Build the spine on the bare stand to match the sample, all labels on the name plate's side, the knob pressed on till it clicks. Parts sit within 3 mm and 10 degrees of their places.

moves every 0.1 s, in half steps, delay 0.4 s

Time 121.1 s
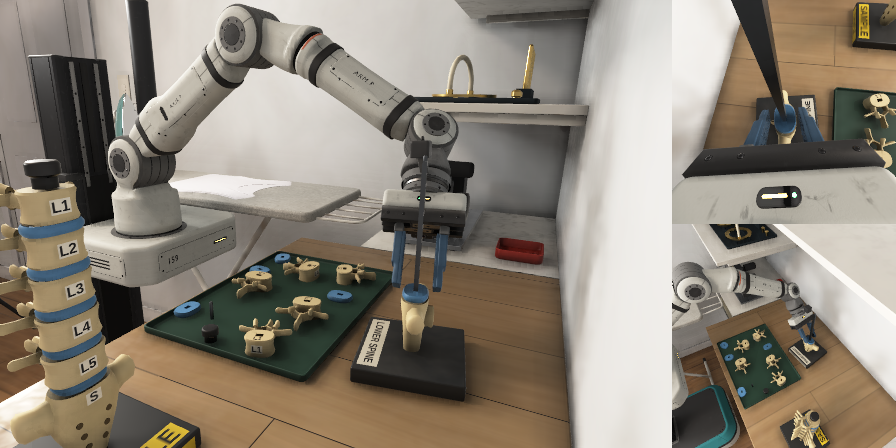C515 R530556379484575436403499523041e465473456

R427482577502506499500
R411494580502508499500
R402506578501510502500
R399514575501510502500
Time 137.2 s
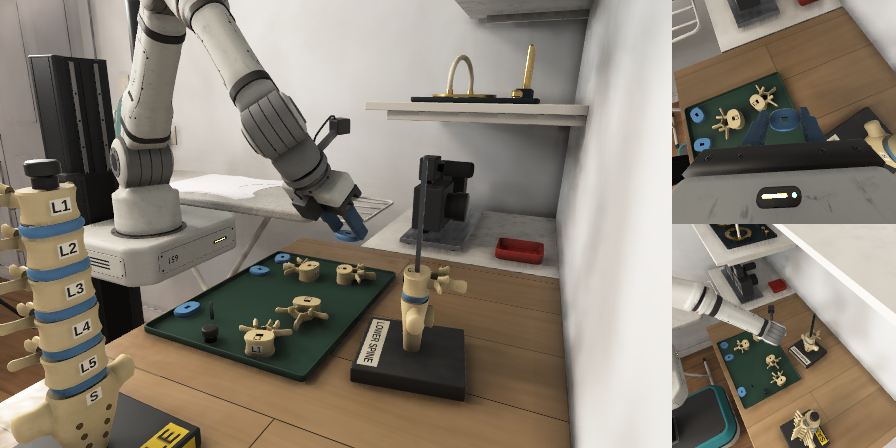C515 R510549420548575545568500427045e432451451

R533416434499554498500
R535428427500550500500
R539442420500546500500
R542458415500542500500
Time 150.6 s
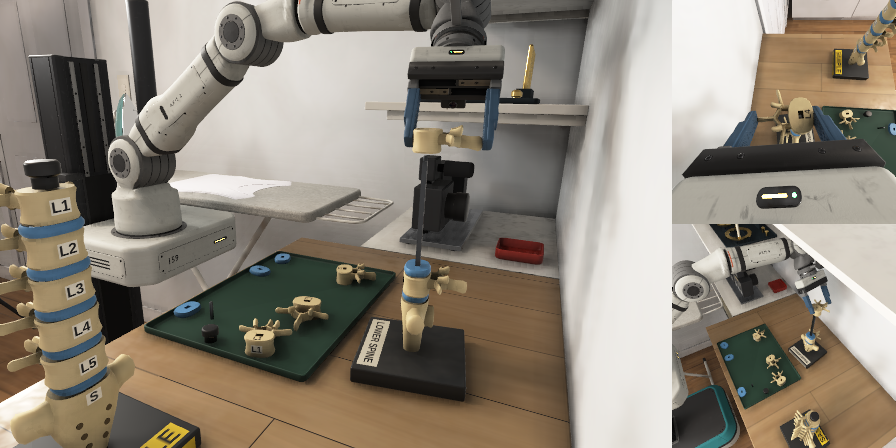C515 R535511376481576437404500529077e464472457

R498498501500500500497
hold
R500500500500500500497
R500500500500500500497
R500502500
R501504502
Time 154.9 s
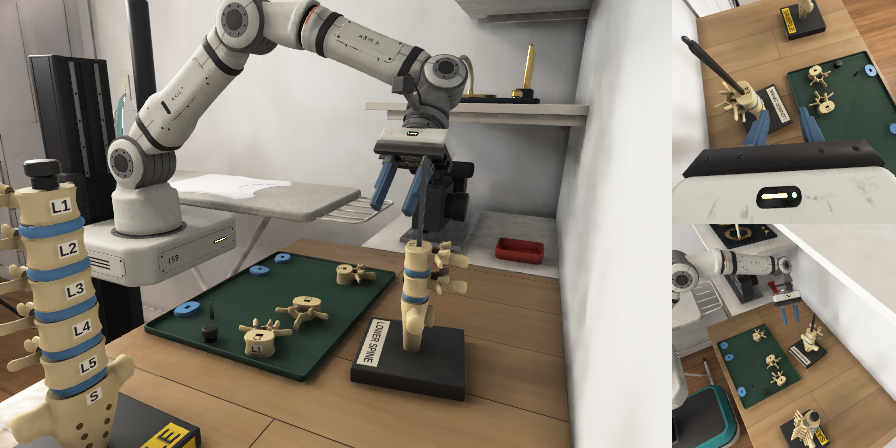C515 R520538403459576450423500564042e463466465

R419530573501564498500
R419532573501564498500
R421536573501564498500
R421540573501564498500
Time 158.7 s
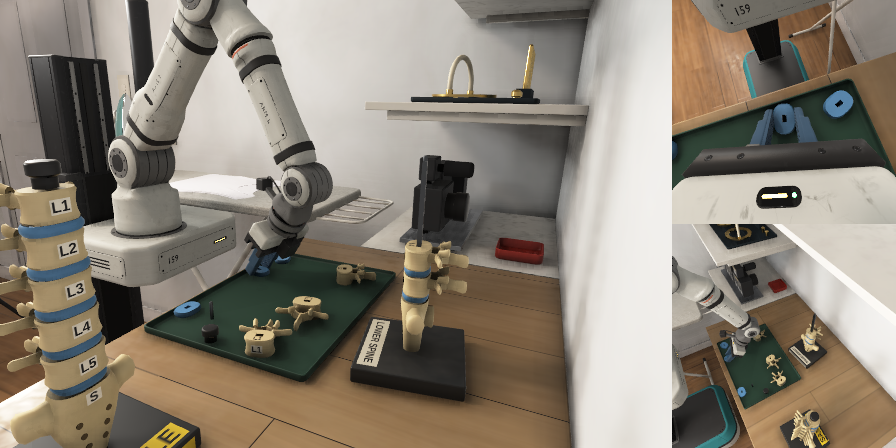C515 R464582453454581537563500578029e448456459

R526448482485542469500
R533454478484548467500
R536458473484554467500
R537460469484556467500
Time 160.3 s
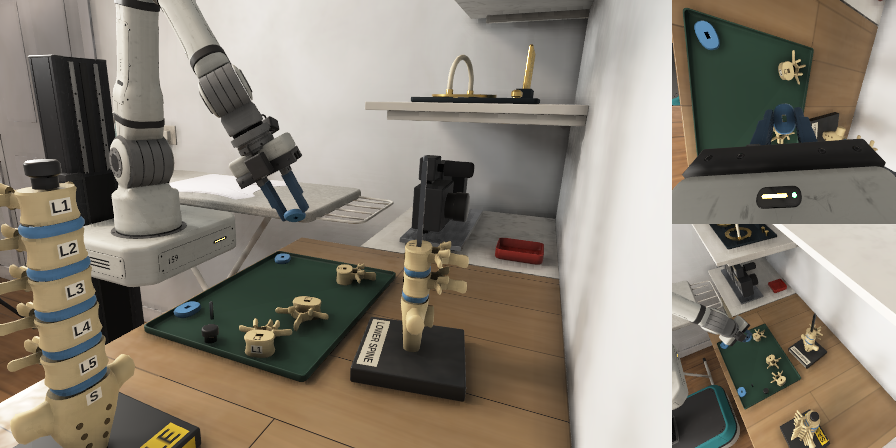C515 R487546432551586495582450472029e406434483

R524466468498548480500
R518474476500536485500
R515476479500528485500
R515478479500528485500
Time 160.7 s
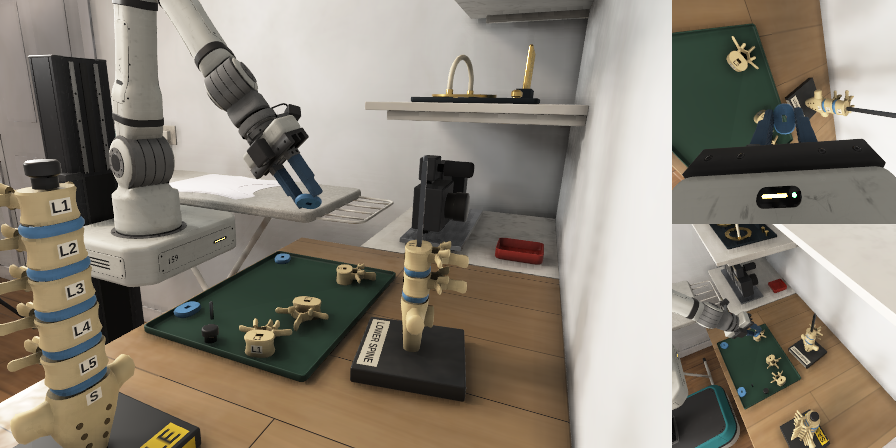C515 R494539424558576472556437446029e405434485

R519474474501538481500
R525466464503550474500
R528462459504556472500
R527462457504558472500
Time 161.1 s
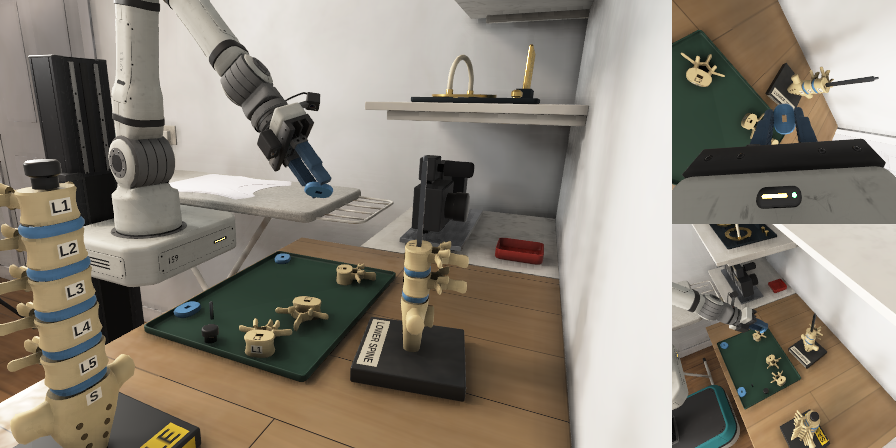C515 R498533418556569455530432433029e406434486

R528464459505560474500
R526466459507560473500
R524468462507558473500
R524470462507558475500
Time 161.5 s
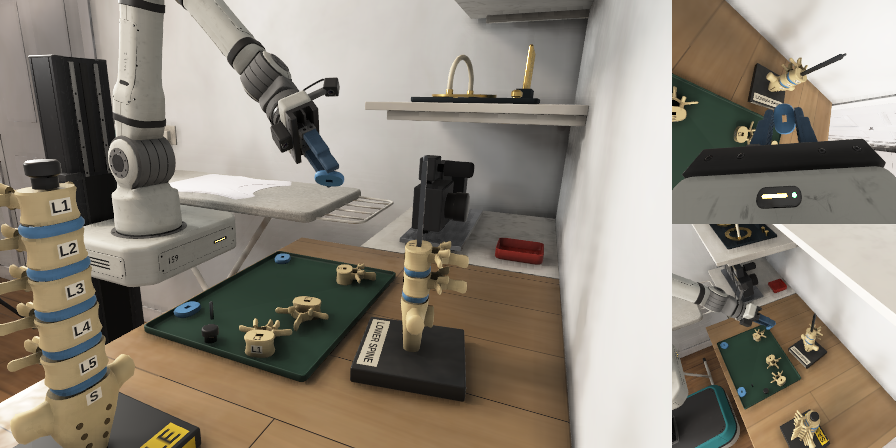C515 R503527411549562438494432427029e410434485

R526472461509558474500
R526474461511558472500
R524474462513558471500
R527476463513558471500
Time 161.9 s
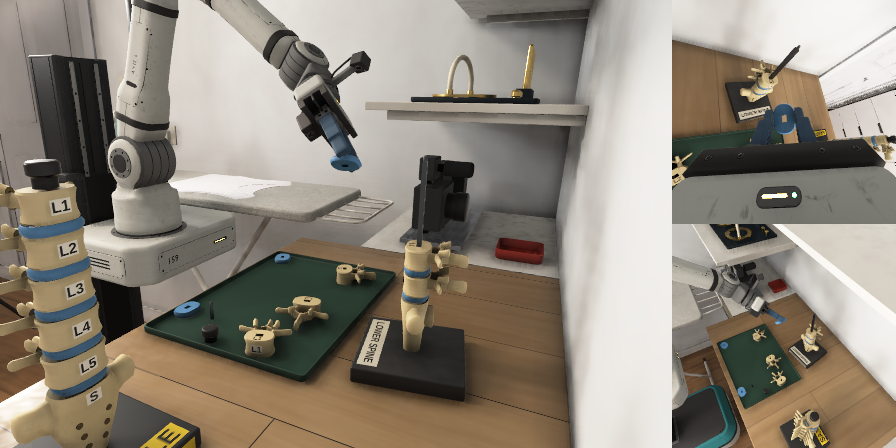C515 R508519402530557424451440436029e420437482

R531480462513556471500
R533482461514556471500
R534482459516554470500
R538486458518552468500
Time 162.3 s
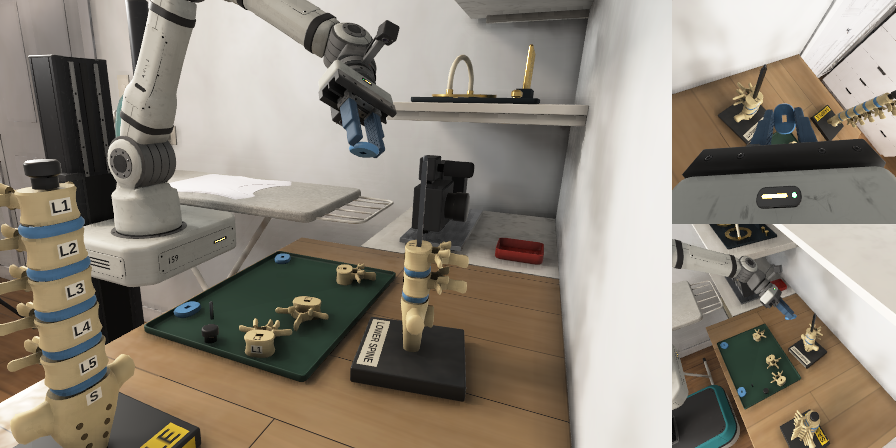C515 R515513393504561421415461465029e435444475

R538494460518546470500
R537500462515540473500
R528508473511528480500
R515516485507516490500
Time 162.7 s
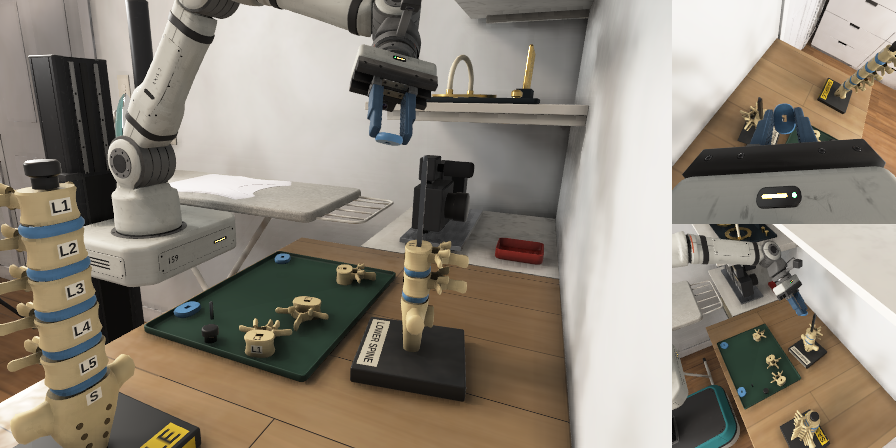C515 R521510386489569429402480496029e446451469

R505512494503508497500
R501504498501502498500
hold
hold
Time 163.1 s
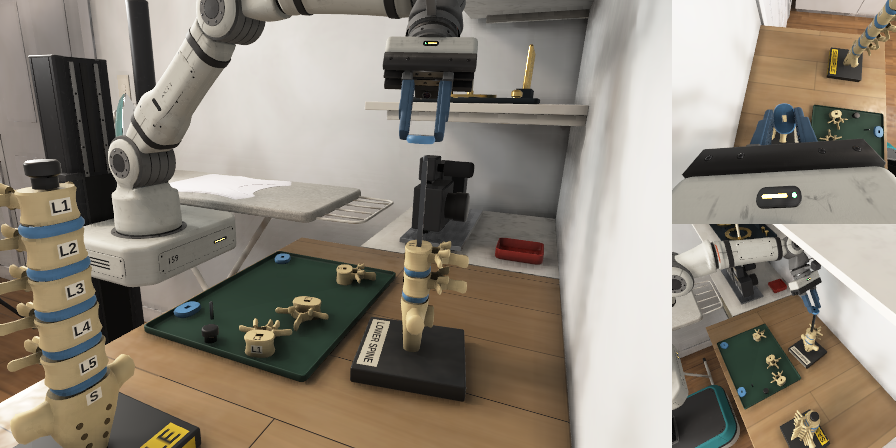C515 R529510378484580442403498524029e457463459

R500500500
R502502499
R502504499498498501500
R500506500
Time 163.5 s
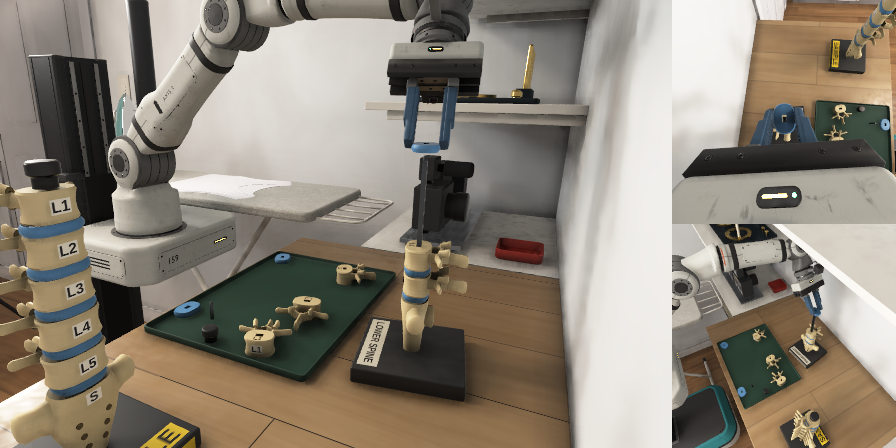C515 R529512378484581444404499527029e458465457

R500508500500498500500
R500508500
R500508500
R500510500
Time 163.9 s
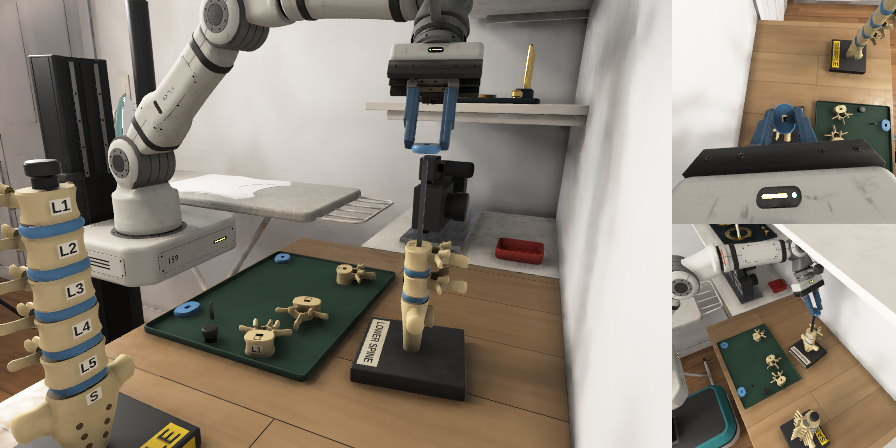C515 R529512378484581444403499526029e458465457

R498510501
R498510501
R500506500
R500504500
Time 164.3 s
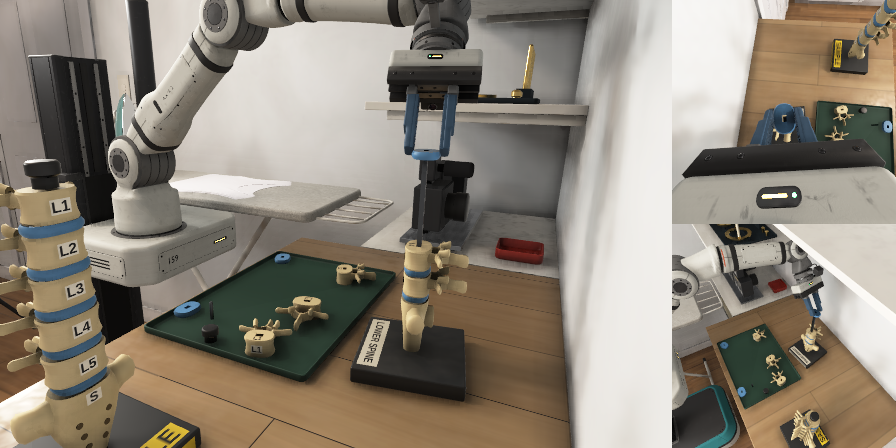C515 R529514378484581443403499525029e458465457

hold
hold
hold
R500522500
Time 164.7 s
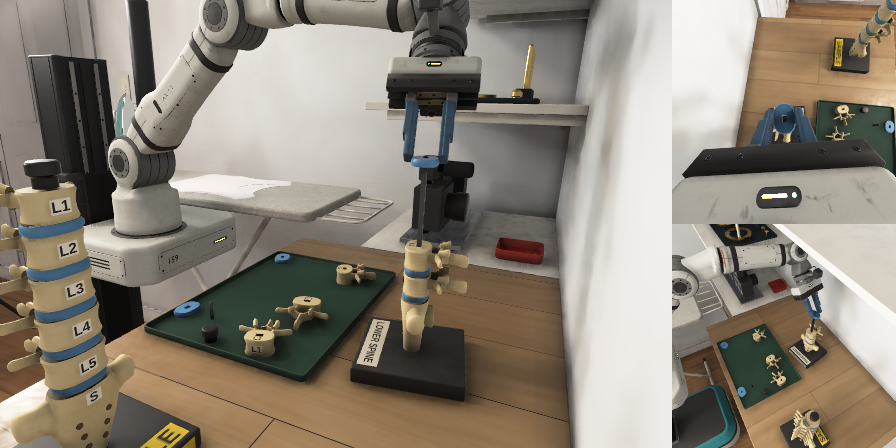C515 R529516378484581443403499525029e458465457

R500546500
R500570500
R500582500
R500582500
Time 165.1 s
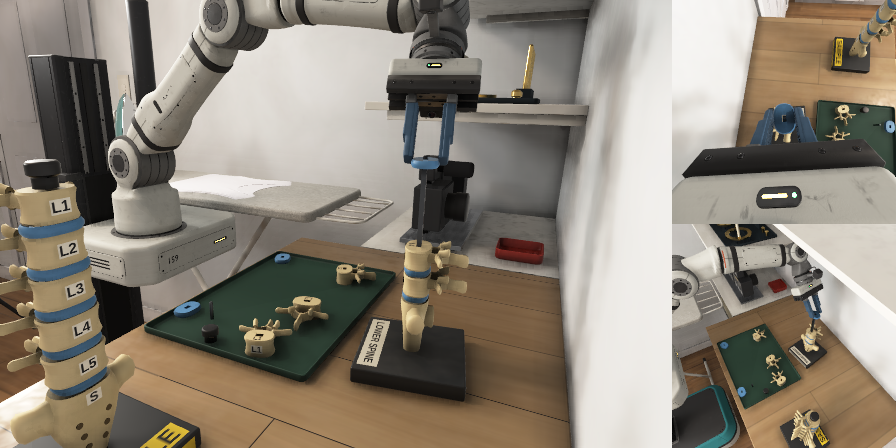C515 R529517378484581443403499525029e458465457

R500568500
R500548500
R500530500500500500511
R500514500
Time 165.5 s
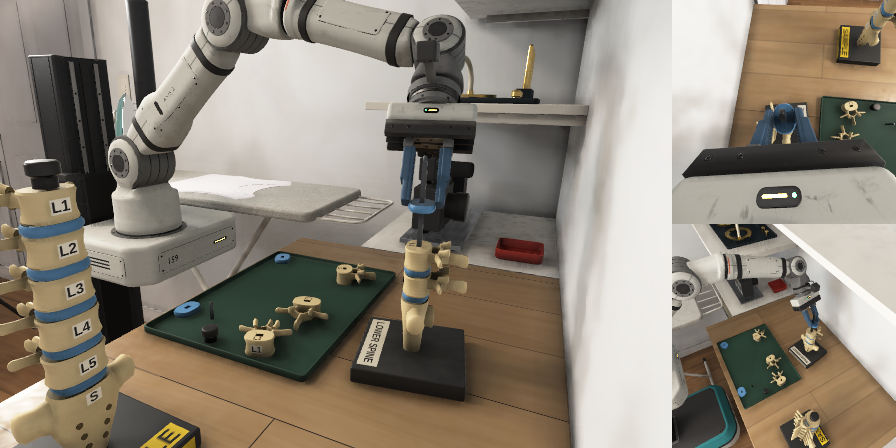C515 R529532378484581443403499525029e459466457

hold
hold
hold
hold
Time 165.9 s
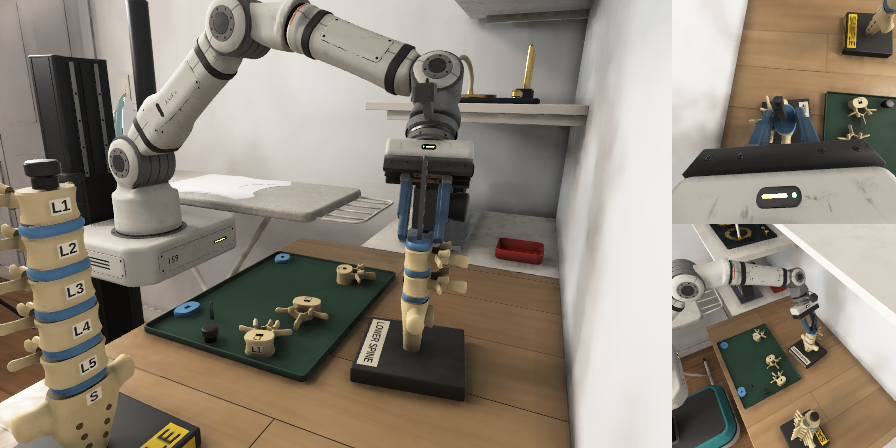C515 R529541378484581443403499525037e461469456

R501482512
R505466524500500500516
R507458531
R501464533
R480486539
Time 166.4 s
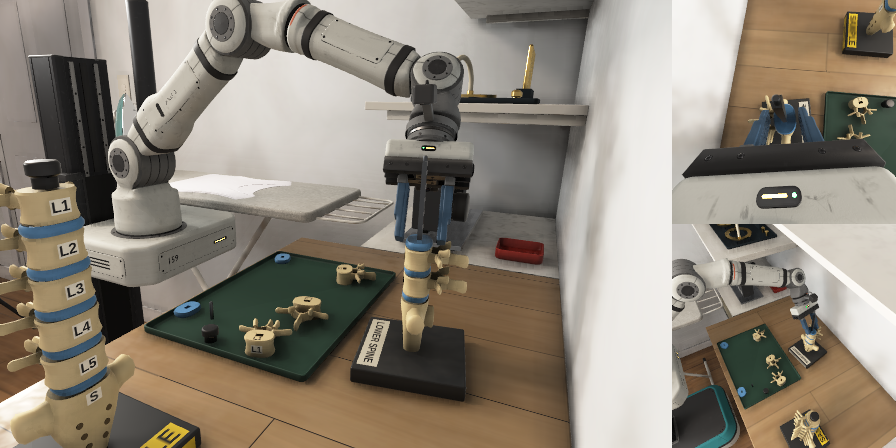C515 R529541378484581444403499525040e461469456

R455512546498500501500
R432540551496498501500
R418560553494498502500
R409572553494498502500
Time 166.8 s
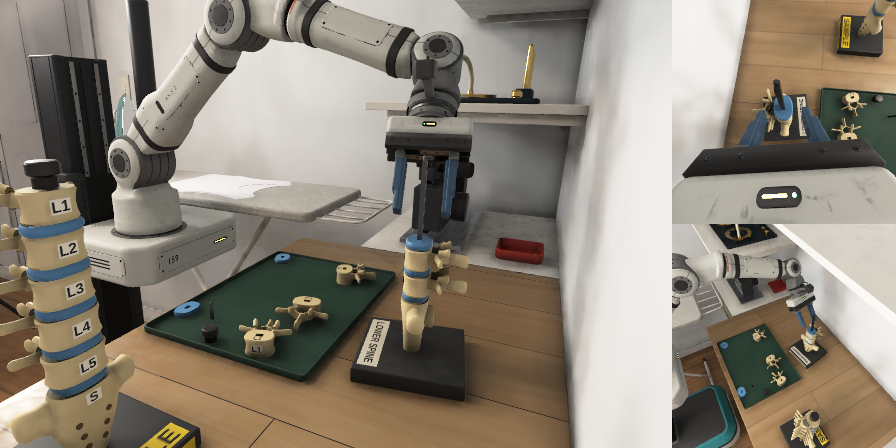C515 R530534384484581443403499525055e459465459

R411576551494498502500
R413580546497498503500
R419584542497498503500
R431580535496498501500
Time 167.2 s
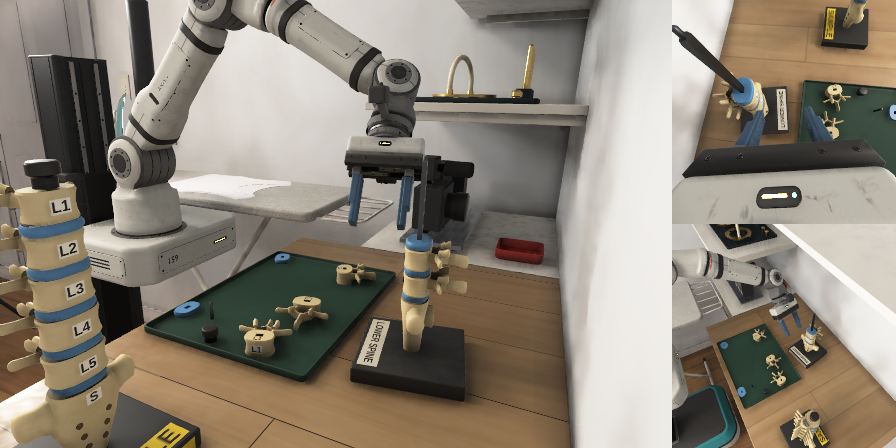C515 R515543395485579440403499524056e451455466

R450572527
R471556515
R487540506501500502500
R496520501
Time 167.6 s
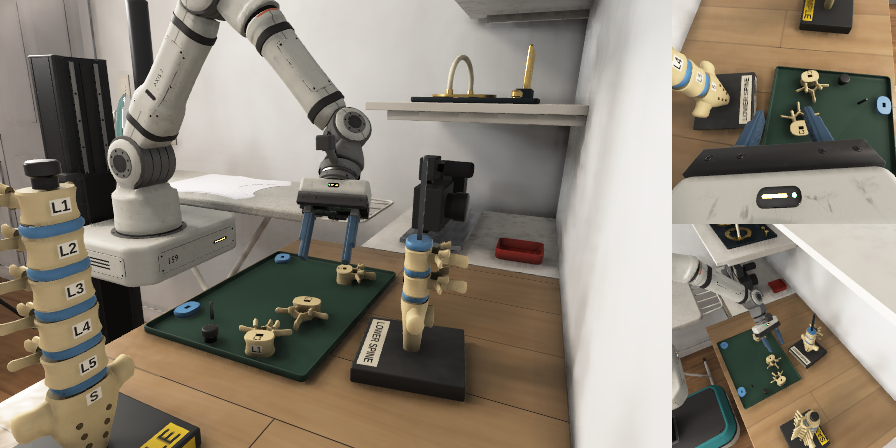C515 R497560404485576437403499522056e445450470

hold
hold
R502510499500508500500
R502524499500514500500
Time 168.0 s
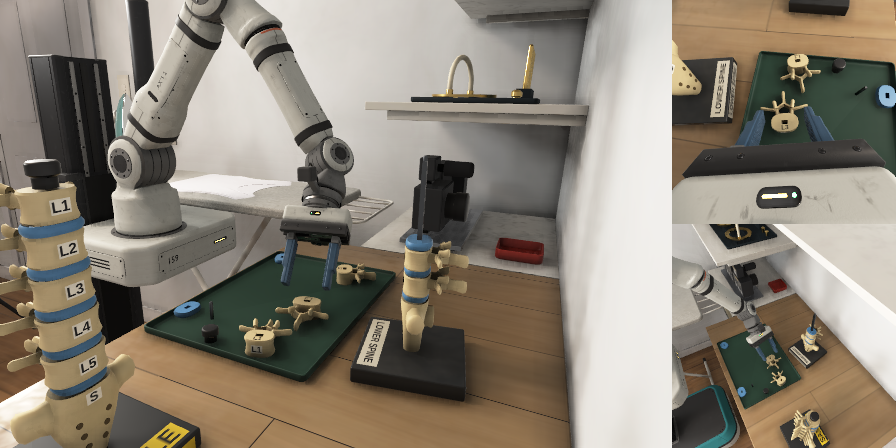C515 R491571407485576436402499522056e448452469

R502538499500510500500
R500542500
R498534501
R500524500500500500497
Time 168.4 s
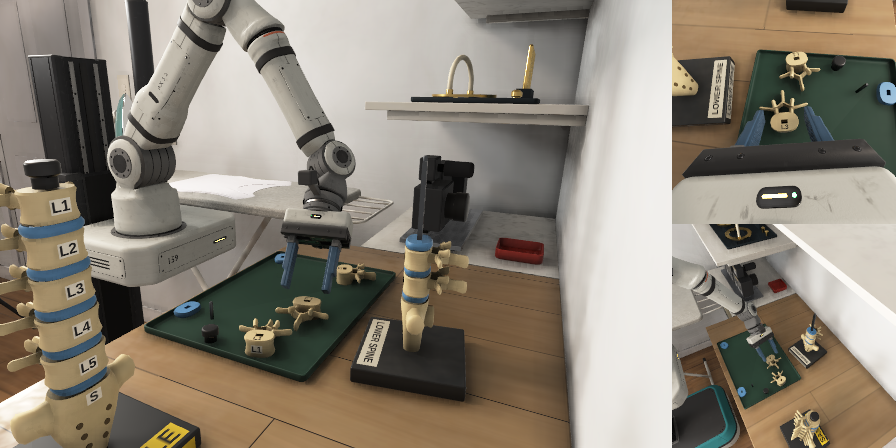C515 R491573407482576437403499525056e450453468

R500512500
hold
R500498500500500500497
hold
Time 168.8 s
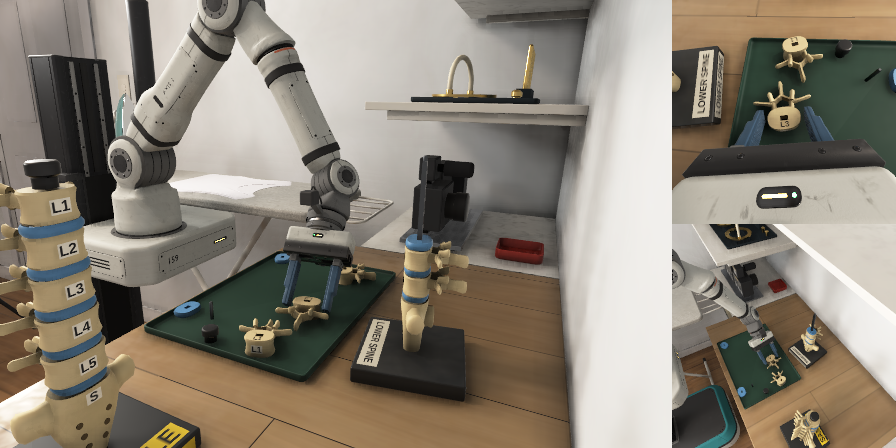C515 R491580407481576437404499528056e455458466

R500500500500500500497
hold
R498500501500500500497
hold
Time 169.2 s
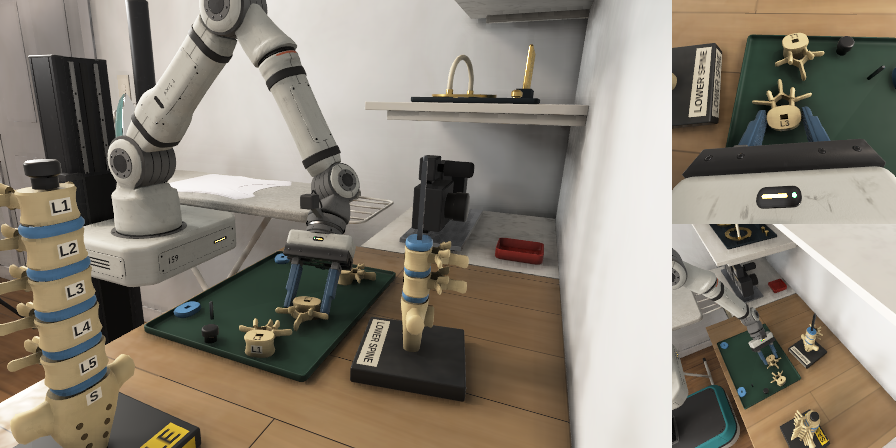C515 R491581407480576437404499528050e456459466

R500498500500500500497
hold
R500500500500500500497
R500500500500500500497
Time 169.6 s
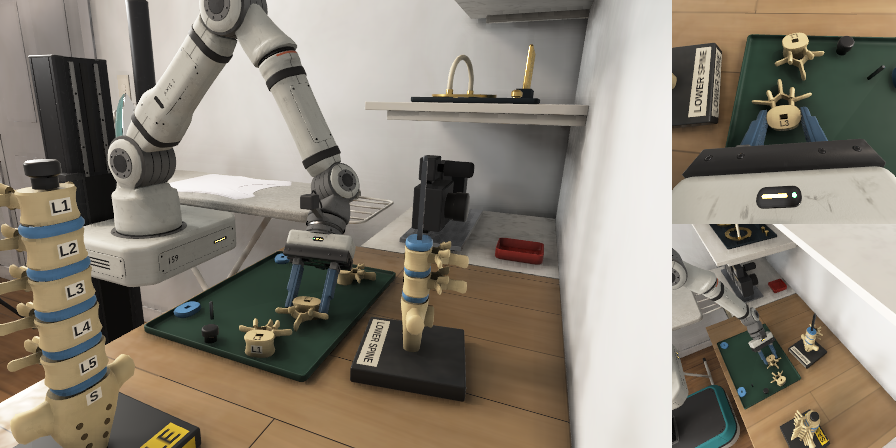C515 R491581407480576437404498528046e456459466

R500500500500500500497
R500498500500500500497
R498498501500500500497
R498498501500500500497
R500500500500500500497
R500500500500500500497
R500488500500500500497
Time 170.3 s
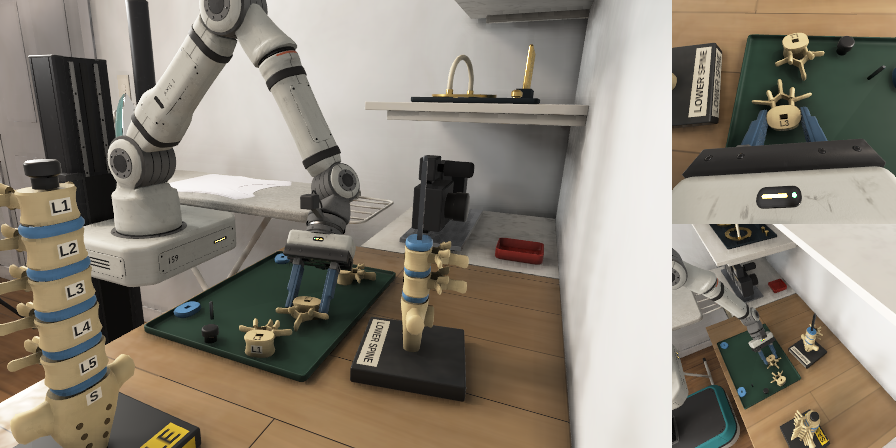C515 R491581407480576438404498528046e456459466

R500464500500500500497
R501434496496502495497
R505404488494502487497
R507384475490502480500
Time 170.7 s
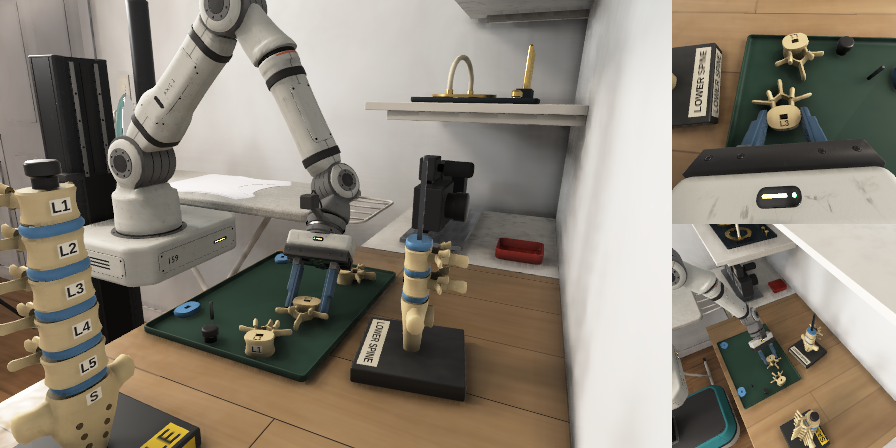C515 R491581407480576438404498528046e455459466

R514376461486500475500
R521384450483486471500
R528396446483464471500
R529404450485448475500
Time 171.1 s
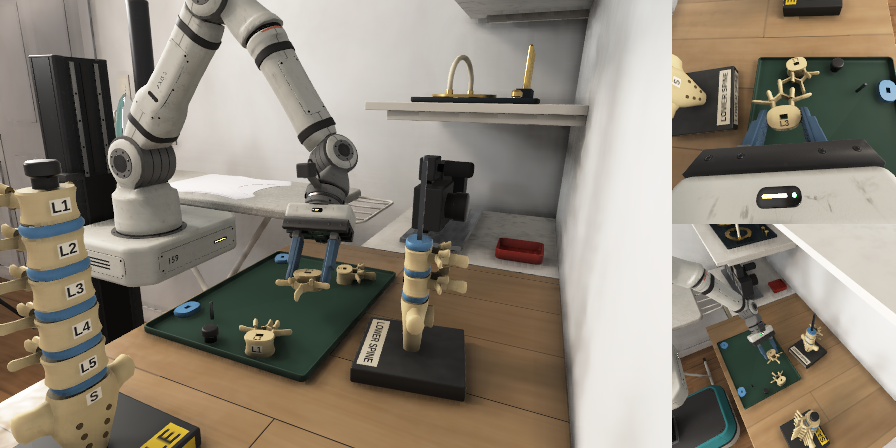C515 R492565405485575436404505529046e448452469

R532410453484440480500
R534418459485436485500
R534424461490436493500
R532434466491444498500
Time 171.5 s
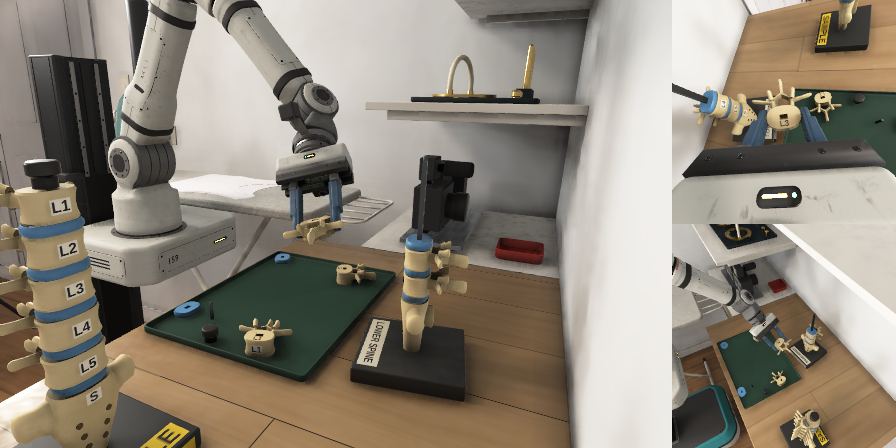C515 R497542395511569428404527511046e432442473

R528450473492454502500
R523462479493464506500
R520462482493466504500
R530456481492462507500
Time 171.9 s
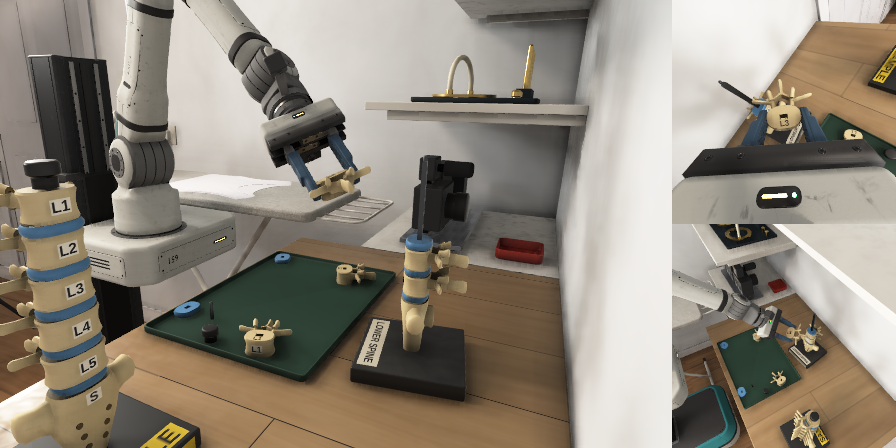C515 R504525386548560436412534467046e418438474

R543450477487452514500
R554454478485444521500
R564460484485442527500
R568474491486448529500
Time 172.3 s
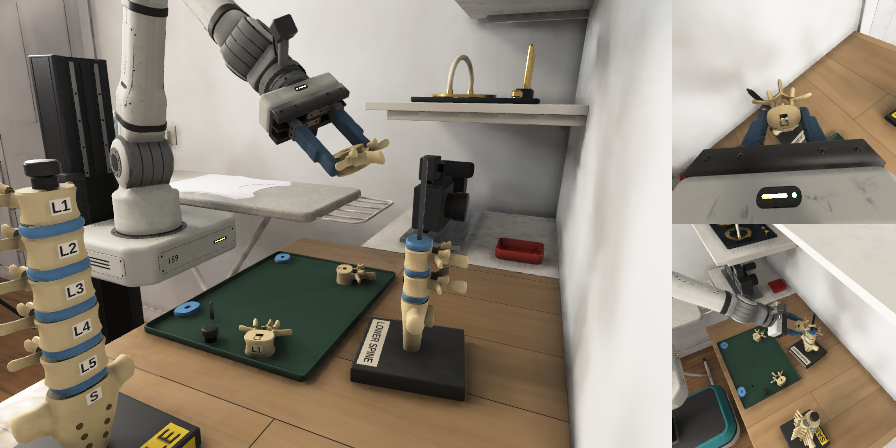C515 R509517382562559449424529442046e416438472

R568496499488456531500
R554512505493468525500
R533520507497480518500
R512518505498490509500
